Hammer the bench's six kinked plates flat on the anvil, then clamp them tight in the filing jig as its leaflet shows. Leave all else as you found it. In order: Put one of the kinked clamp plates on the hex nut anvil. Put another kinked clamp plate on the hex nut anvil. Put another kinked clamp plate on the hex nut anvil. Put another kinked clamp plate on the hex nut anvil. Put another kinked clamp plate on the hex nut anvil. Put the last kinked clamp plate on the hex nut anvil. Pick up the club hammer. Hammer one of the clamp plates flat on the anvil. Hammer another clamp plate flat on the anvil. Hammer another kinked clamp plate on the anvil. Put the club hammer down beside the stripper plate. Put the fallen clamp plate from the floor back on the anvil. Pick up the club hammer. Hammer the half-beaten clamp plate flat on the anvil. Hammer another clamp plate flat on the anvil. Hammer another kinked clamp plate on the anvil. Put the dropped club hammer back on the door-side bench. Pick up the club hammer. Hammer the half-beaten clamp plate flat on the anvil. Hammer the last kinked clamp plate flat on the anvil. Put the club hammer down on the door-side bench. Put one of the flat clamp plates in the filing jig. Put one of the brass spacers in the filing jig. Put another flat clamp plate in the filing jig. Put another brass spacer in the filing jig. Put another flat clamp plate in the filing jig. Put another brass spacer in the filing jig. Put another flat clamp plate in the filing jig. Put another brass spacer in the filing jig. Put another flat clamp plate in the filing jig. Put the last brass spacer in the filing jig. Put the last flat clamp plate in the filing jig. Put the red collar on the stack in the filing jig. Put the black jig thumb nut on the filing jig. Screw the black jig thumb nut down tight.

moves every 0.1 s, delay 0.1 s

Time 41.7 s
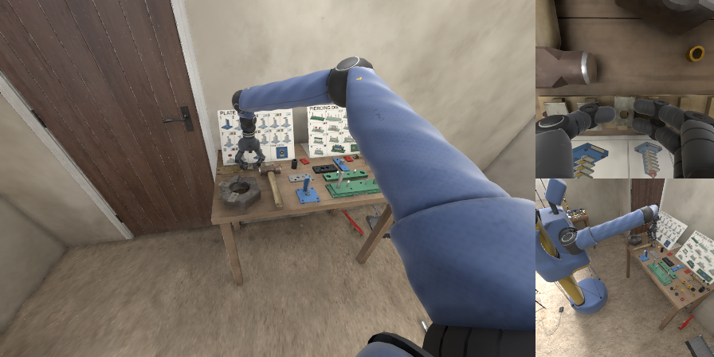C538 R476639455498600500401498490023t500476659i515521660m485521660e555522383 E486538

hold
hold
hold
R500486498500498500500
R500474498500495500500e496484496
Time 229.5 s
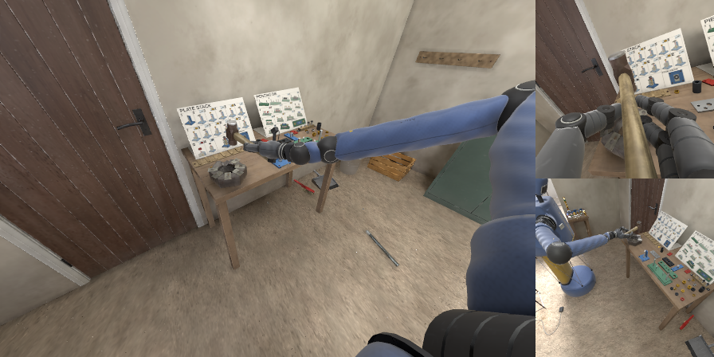C538 R481596424427526563568538563006t500488673i515525681m485509676e645530352 E486538

R518576485493500493500e503524503
R492463506507500507500e503502498
R477399517514500513500e503486495
R481416512e503489496
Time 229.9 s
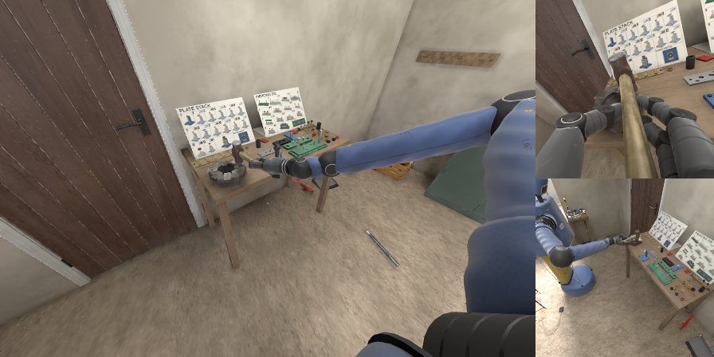C538 R480594425427524564567539563006t500488673i515525681m485508675e644530351 E486538

R501508493501500500500e504512499
R521594480491500491500e502531504
R518577484494500494500e504526503
R492460507507500508500e505500497
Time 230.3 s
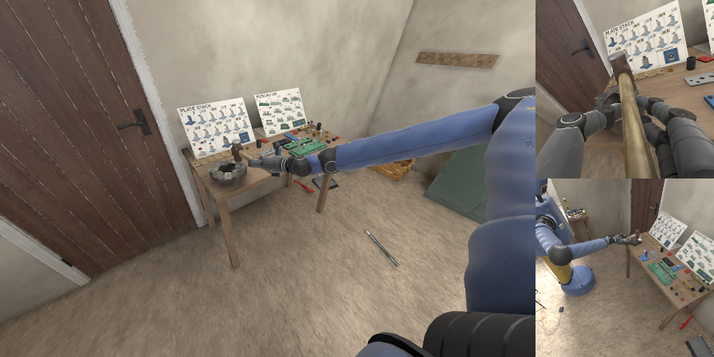C538 R485618420429536561570538560005t500488673i515525680m485507675e644536353 E486538

R477400517513500513500e503485495
R481417511512500510500e504489496
R501508492502500500500e504512500
R521593480492500491500e502530504
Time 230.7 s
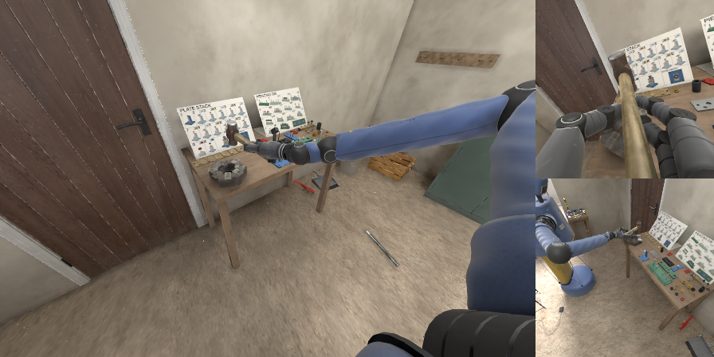C538 R482602423428529563569538562006t500488673i515525681m485508675e645531352 E486538

R517575485e502526503
R492461507507500507500e504502497
R477397517513500513500e503484495
R480416511511500511500e504488496
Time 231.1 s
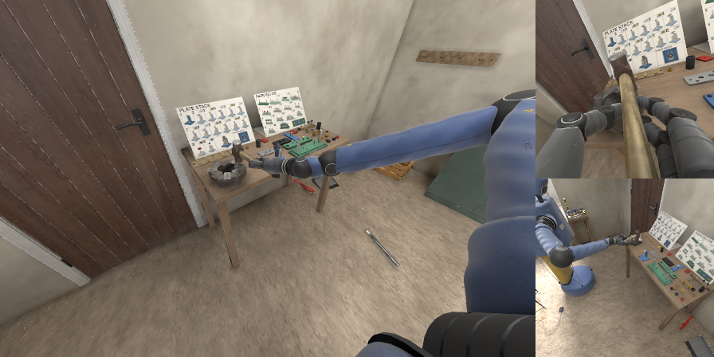C538 R480594424427525563567539563005t500489673i515526681m485508675e644531351 E486538

R501507493502500501500e504511500
R521593481492500491500e502531504
R517573485494500494500e502526503
R491461506507500507500
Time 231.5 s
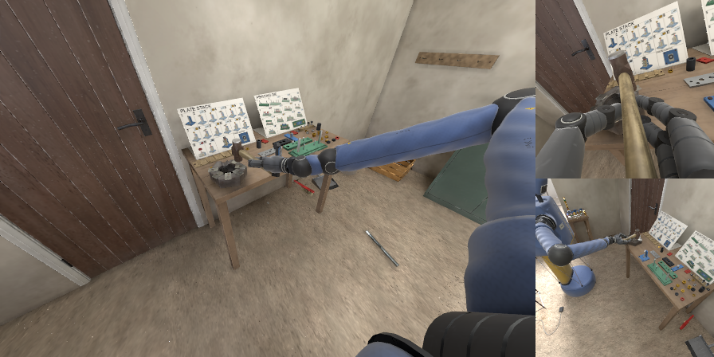C538 R485618420429536561571538560005t500488673i515525680m485506674e644536353 E486538

R477398517513500513500
R481417511511500510500
R502509492502500501500
R521594480492500491500e502523504
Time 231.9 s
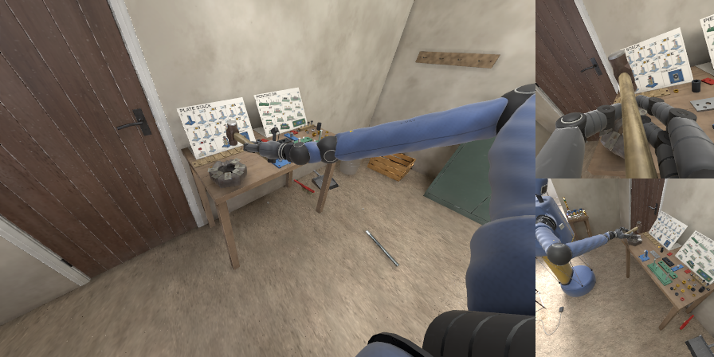C538 R481596424427526564568538562005t500488673i515526681m485507675e646533352 E486538

R518576484e501516503
R491459507507500507500e503494498
R477400517513500513500
R481417511e504488496
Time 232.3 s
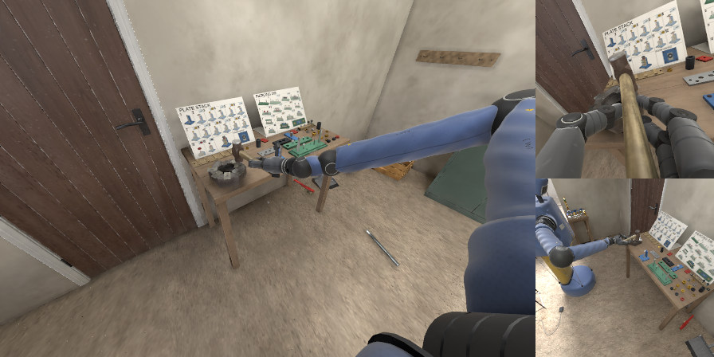C538 R480597424427526564568539562005t500489673i515526681m485507675e644531351 E486538

R502510492501499501500e504511499
R522595480492500491500e502530504
R518577485494500493500e504526503
R491461506507500507500
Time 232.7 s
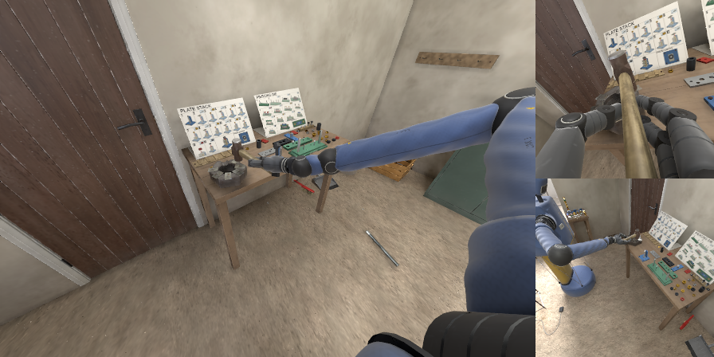C538 R485618420429536561571538560005t500488673i515525680m485506674e644536353 E486538

R477398517513500513500
R481417511511500511500
R494473500
hold
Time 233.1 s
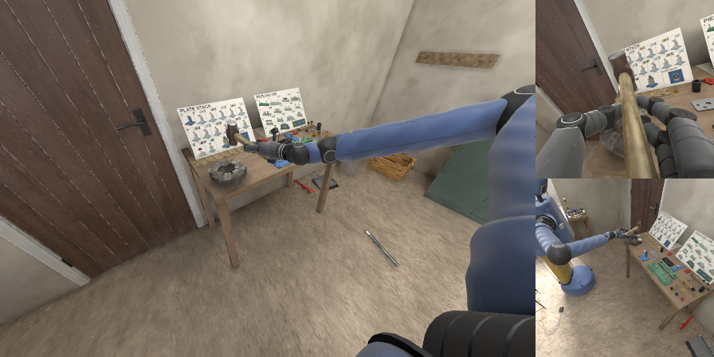C538 R480593425427524564567539563005t500489673i515526681m485507675e645532352 E486538

hold
hold
hold
R496493494504501506500
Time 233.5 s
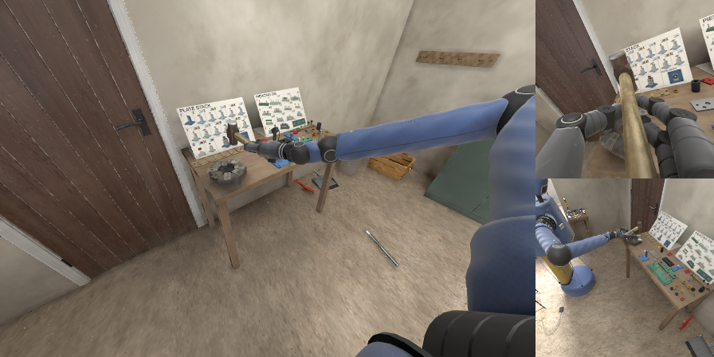C538 R480592425427524564567539563005t500489673i515526681m485507675e645531351 E486538

R498506490503501506500
R512564480496501498500e503523503
R522605476491501491500
R506529492499500500500
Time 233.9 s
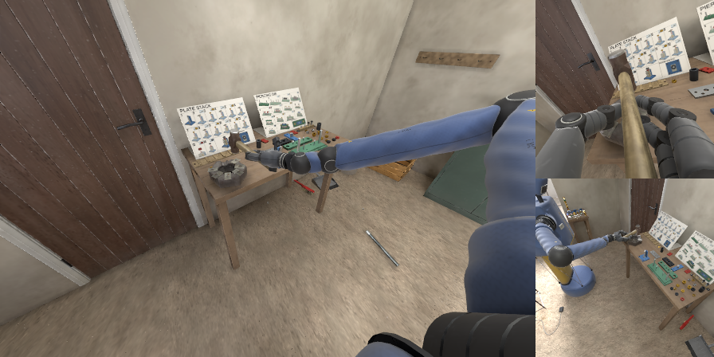C538 R484616418430534562571541558005t500489673i515526681m485507675e645537353 E486538

R481412516513500513500e502488497
R479403516513500512500
R489458502508499506500
R513559486496500495500
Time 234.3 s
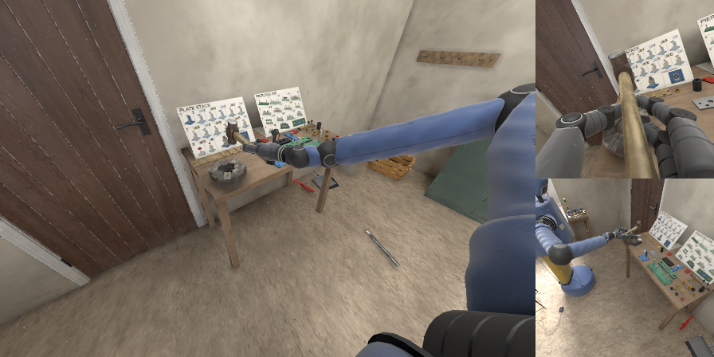C538 R479593423427521565567541562005t500489673i515526681m485506675e645532352 E486538

R524604481490500490500
R507530494499500499500
R480413515513500513500
R477403515512500512500
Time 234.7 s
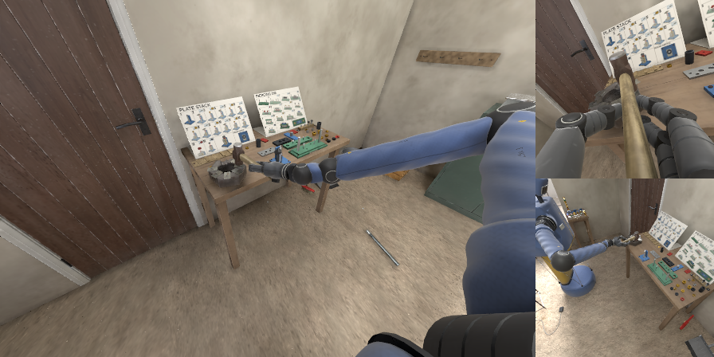C538 R481603421428526564568542560005t500489672i515527681m485508675e645539351 E486538

R490458502507499506500e497481501
R514560486496500495500e498504503
R524603481491500490500e499523505
R507530493499500499500
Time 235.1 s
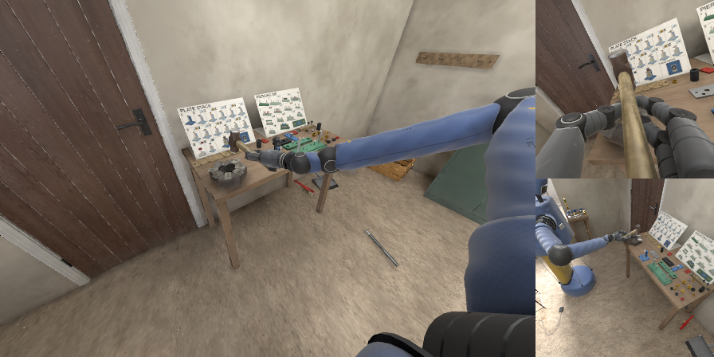C538 R485616419429533562571541558005t500489672i515526681m485507675e645537353 E486538

R481413515513500512500
R477403515512500512500
R487448503
hold
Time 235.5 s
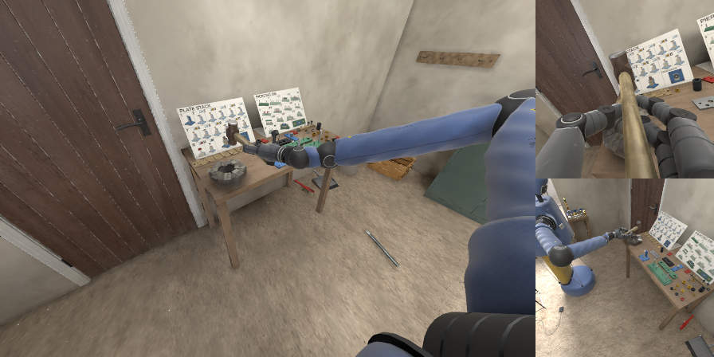C538 R479593423427521565567542562005t500489672i515526681m485507675e645534352 E486538

hold
hold
R498493498
R497493495505500503500
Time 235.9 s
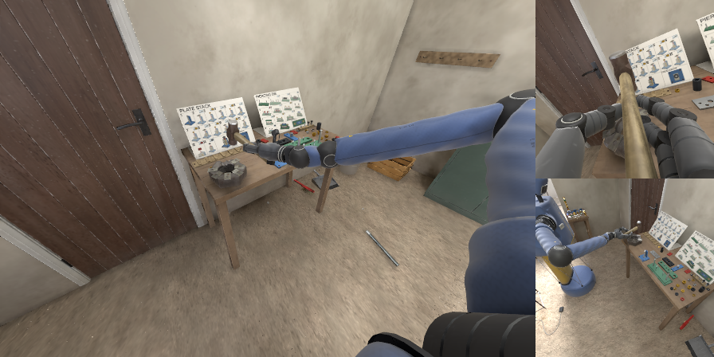C538 R479592423427521565567543561005t500489672i515526681m485507675e645534351 E486538

R498494485
R498496474505499502500
R498497468505499501500
R498497470
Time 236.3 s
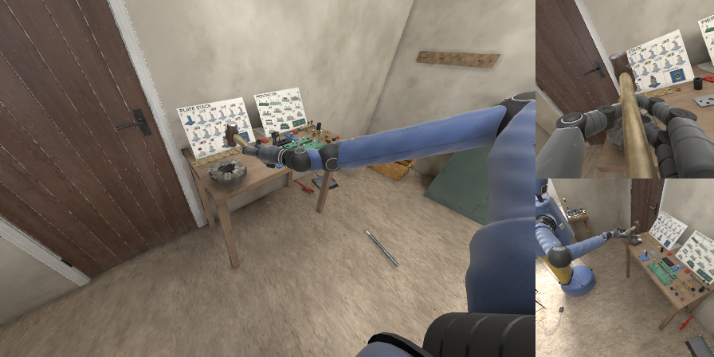C538 R479592415427521565567540562005t500489672i515526681m485507675e647535350 E486538

R498497481
R500507490503500501500
R513564487496500495500
R522606479491500490500
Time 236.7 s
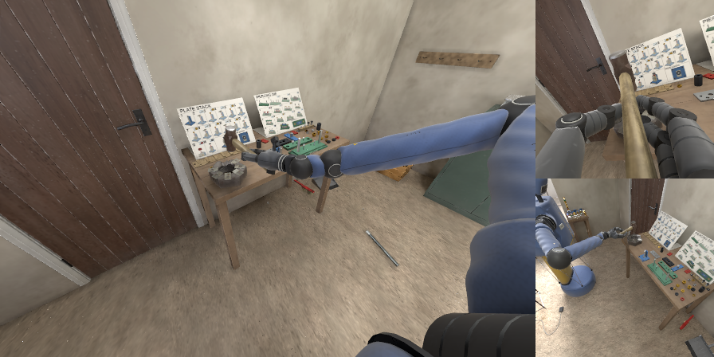C538 R481602409428526565569539561005t500489672i515526681m485506675e648540351 E486538

R507530493499499499500
R481414514513499512500
R479406515512500512500
R490461501507500506500
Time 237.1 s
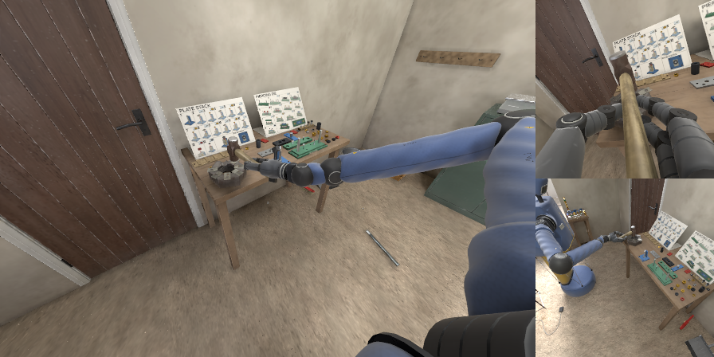C538 R479593410427521565567539563005t500489673i515526681m485506675e649542350 E486538

R513561486496500495500
R524604480490500490500
R507528494499500499500
R481414514513499512500
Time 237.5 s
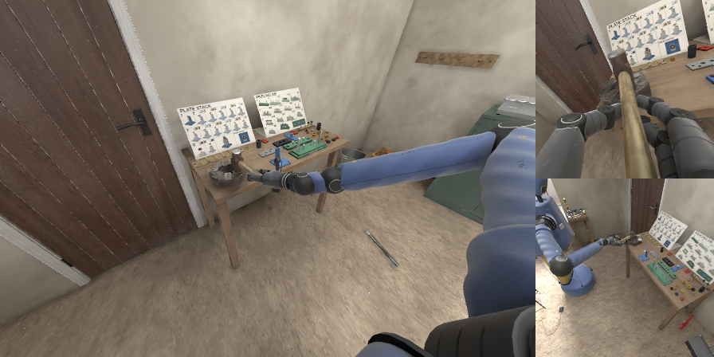C538 R484616406429532563570539559005t500488673i515525681m485506675e650552348 E486538

R478404515512500512500
R490459501507499506500
R513560486496500495500
R524604480491500490500
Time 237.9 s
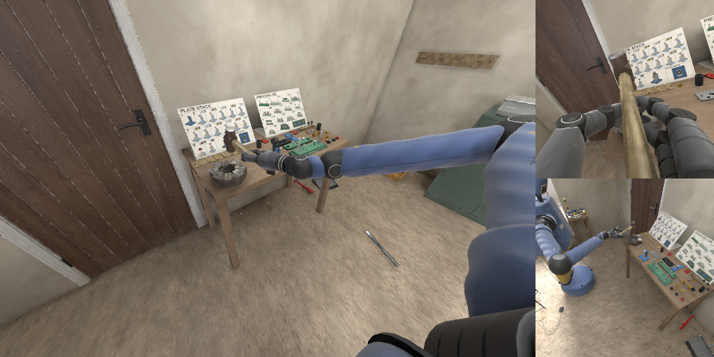C538 R481602409428526564569539561005t500488673i515525681m485506675e652550349 E486538

R507529493499500499500
R480413514512500513500
R477404515512500512500
R490460502507499506500
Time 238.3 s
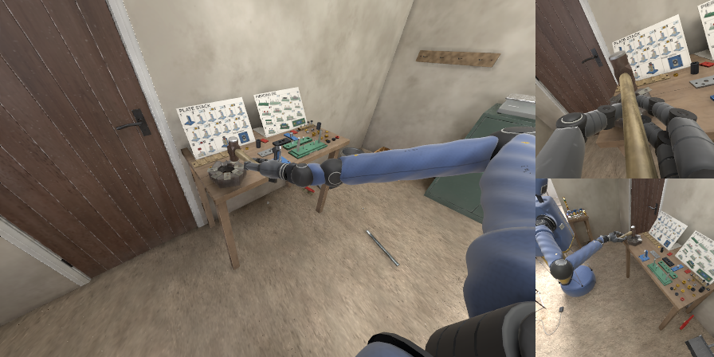C538 R479594410427521565568540562005t500488673i515525681m485506675e651552348 E486538

R513559486496499495500
R524603480491500490500
R507529493499500499500
R481414514512500512500
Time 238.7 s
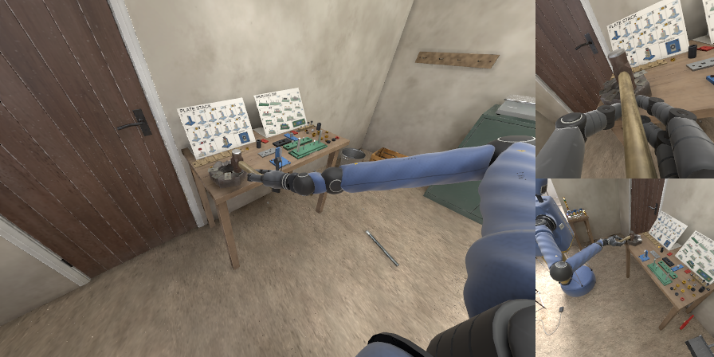C538 R484616406429531563570539560005t500488673i515525681m485506675e653560345 E486538

R477404515512500512500
R487447504
Re493453505
R500492500e493452505
